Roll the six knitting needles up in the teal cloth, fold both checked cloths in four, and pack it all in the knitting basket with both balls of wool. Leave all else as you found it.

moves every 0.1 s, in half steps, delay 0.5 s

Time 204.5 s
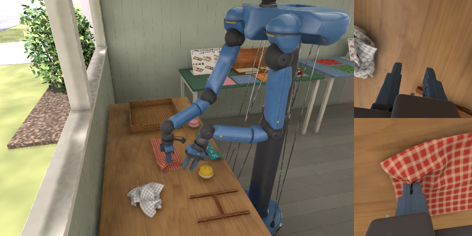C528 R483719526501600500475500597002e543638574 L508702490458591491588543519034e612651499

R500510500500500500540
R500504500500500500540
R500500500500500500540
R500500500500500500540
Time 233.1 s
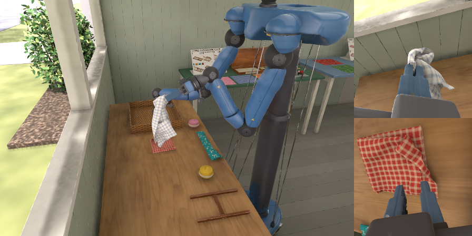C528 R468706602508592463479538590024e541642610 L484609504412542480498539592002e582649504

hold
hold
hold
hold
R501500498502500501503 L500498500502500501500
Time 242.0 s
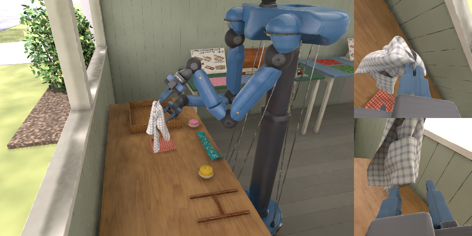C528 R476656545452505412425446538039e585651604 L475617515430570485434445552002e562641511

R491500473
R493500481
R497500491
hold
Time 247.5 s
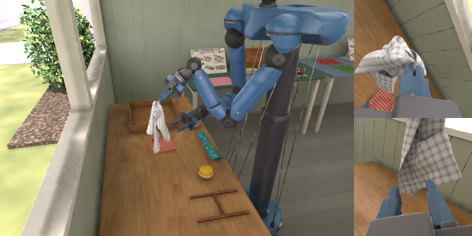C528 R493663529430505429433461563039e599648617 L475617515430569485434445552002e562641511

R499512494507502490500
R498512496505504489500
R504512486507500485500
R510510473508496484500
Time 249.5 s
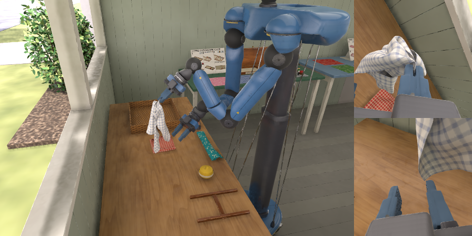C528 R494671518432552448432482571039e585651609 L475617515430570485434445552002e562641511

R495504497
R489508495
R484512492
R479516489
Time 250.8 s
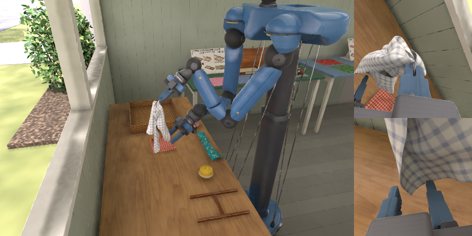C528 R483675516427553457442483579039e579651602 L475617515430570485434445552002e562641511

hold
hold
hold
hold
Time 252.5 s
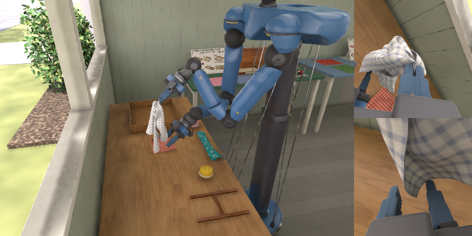C528 R479678515427553457442483579039e576651599 L475617515430570485434445552002e562641511

hold
R500500500500500500494
hold
R500498500500500500495
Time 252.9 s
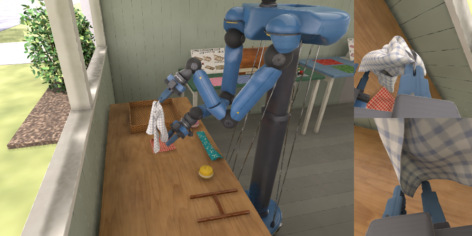C528 R479678515426553458442482579027e576651599 L475617515430569485434445552002e562641511

hold
R500500500500500500497
hold
R500498500500500500497
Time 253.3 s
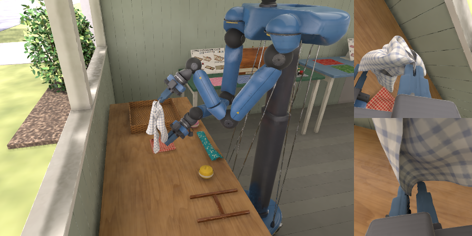C528 R479678515427553458442482579015e576651599 L475617515430570485434445552002e562641511

hold
hold
hold
hold
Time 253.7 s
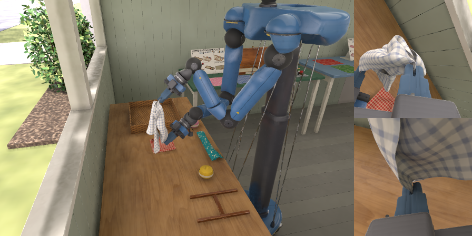C528 R479678515427553458442482579003e576651599 L475617515430570485434445552002e562641511

R503500499500500500504
hold
R500500500
hold
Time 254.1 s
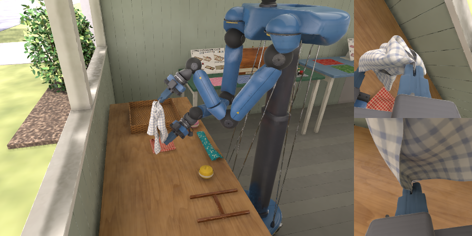C528 R479678515427553458442483579002e576651599 L475617515430570485434445552002e562641511

hold
hold
hold
R504496505503498502500 L499500497504496500500
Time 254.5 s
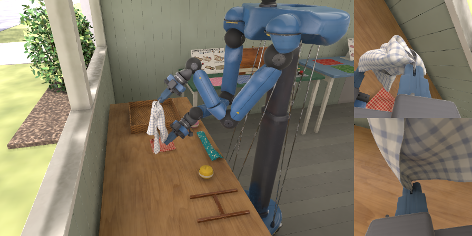C528 R479678515427553458442482579002e576651599 L475617515430570485434445552002e562641511

R507494512506496502500 L502502494508492503500
R509492515509496504500 L504504491511490505500
R511490519513494506500 L505504489514488504500
R515488521514494504500 L505504489515486503500
R515486524516494505500 L504504486517484504500
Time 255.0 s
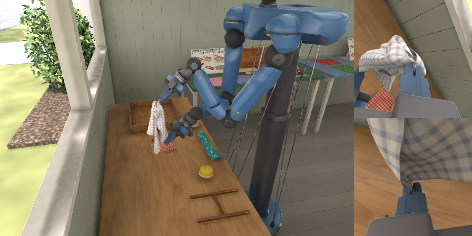C528 R479678515427553458441482579002e576651599 L475617515430570485434445551002e562641511

R516486527517492506500 L504506486517482506500
R516484527519490507500 L505508484519480507500
R517482530522492507500 L506508483520480506500
R517482530522492507500 L506506483521480504500
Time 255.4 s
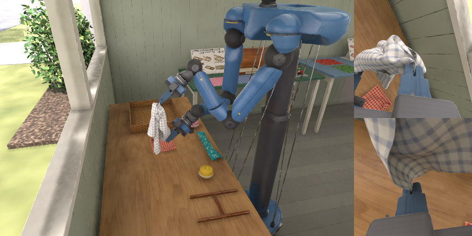C528 R481676519427554459439474575002e578651601 L476618513429569485432439540002e563641509

R515482529520490506500 L505508482523478505500
R512480526520490506500 L505508482522478507500
R510480525521492509500 L506508483520480506500
R508480524521492509500 L506508483520480506500
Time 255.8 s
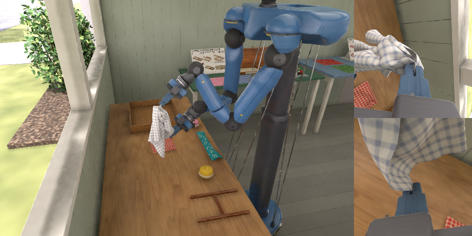C528 R485673525426556462436461566002e581651605 L477619510428568485430431521002e566643508

R505480522519492507500 L506508483520480506500
R503480521520492506500 L506508483520482506500
R500478519520492506500 L506508483520482506500
R497476515519492507500 L508508484520482506500
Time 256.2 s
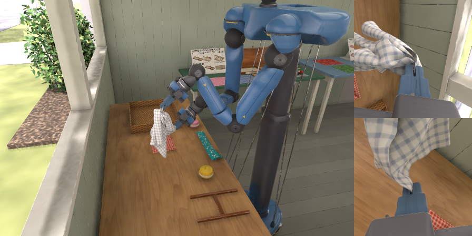C528 R488668531426558466434448554002e584651608 L478621506428568484432427497002e568644505

R496472514519492507500 L511508483520482506500
R496470517520492506500 L512510482520480506500
R496466517522492507500 L512512482523480505500
R497464515521490509500 L512512482523480505500
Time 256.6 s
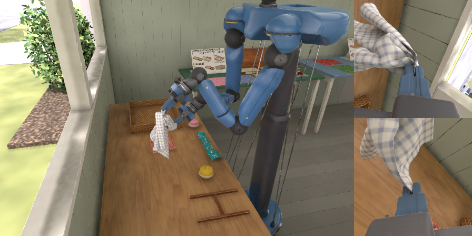C528 R489664536425559470434437541002e586651610 L480623502427567484437426476002e572646503

R499464513521490509500 L514512483522478507500
R497464512522492507500 L514512483522478507500
R497466512520492506500 L514512483522480507500
R499466513520492506500 L514510483520482506500
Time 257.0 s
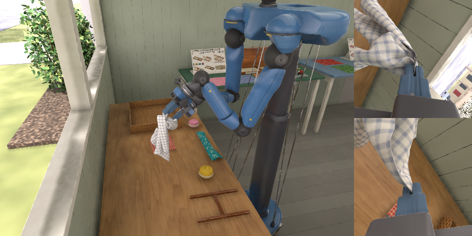C528 R488658540424559474435429526002e585651609 L482625498427566484446429455002e576647502

R497466512519492507500 L513510484518484505500
R497470512517492506500 L513510484518484505500
R498474511514494504500 L510508488517486504500
R499478509512496503500 L508506491514488504500
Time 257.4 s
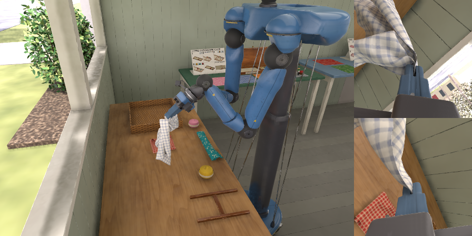C528 R487650543422559478438422510002e583651607 L485628494426565484458436436002e581649500

R498482506509496504500 L508506491509490504500
R498486503507496504500 L505504492506492502500
L502500497504496500500
R499498502502500501500
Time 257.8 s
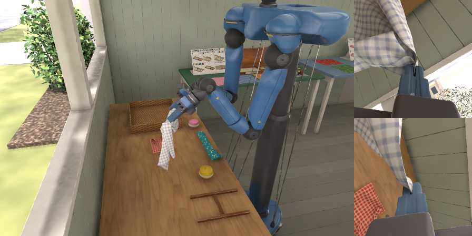C528 R487643545421558481442419495002e581651605 L487631490425565484469445422002e587650499

hold
hold
hold
hold
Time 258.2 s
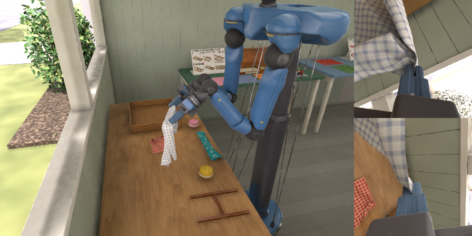C528 R486639546420557482444418488002e580651603 L489632489425564483476451416002e589650498

hold
hold
hold
hold
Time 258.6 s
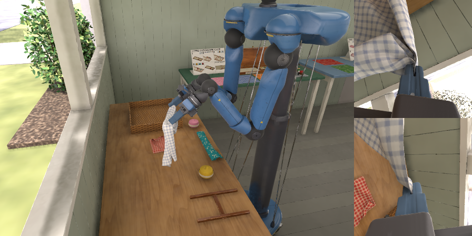C528 R486639547419557483445418488002e580651603 L489632489425564484476451416002e589650498

hold
hold
hold
hold
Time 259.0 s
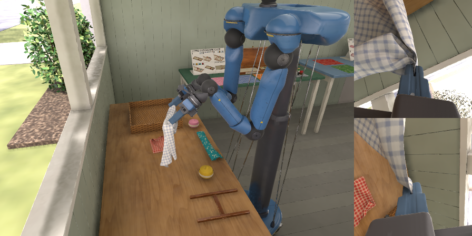C528 R486639547420557483445418488002e580651603 L489632489425564484476451416002e589650498

L500500500500500500538
hold
hold
hold
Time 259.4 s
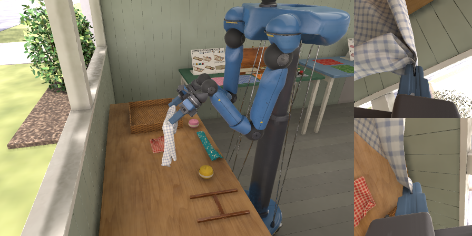C528 R486639547420557483445418488002e580651603 L489632489425564484476451416002e589650498

hold
hold
hold
hold
hold
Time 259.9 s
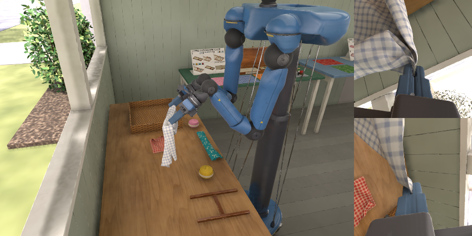C528 R486639547420557483445418488002e580651603 L489632489425564484476451416012e589650498

hold
hold
hold
R499484497 L510502492498506499500
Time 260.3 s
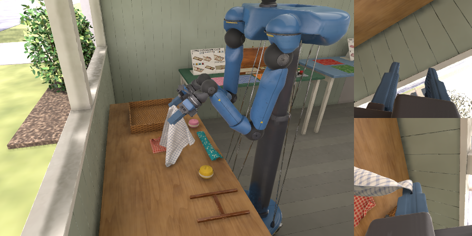C528 R486639547420557483445418488002e580651603 L489632489425564484476451416040e589650498

R494468494 L521504482498512496500
R492456490499500502500 L531506475499518494500
R490448489500500504500 L534508470497522493500
R489448488 L533508471494524494500
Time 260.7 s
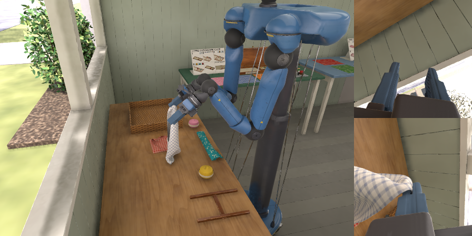C528 R486639547420557483445418488002e580651603 L489632489425564484476451416040e589650498

R491454487500500504500 L527510477497524493500
R493462488 L517514480504522493500
R493470488500500504500 L513518484509520494500
R493474488 L511526486510518495500
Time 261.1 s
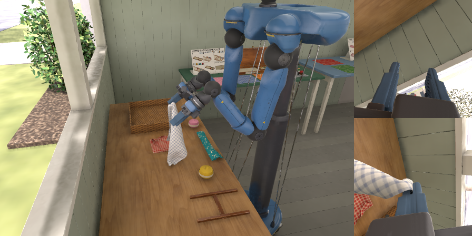C528 R485633546419556482445417488002e576651600 L493633486426566489468451419040e592651497

R494474487498500503500 L511532486512518493500
R495476485 L511538486512520493500
R497478486501500503500 L510540488510520495500
R497480486501500503500 L509542489510518495500
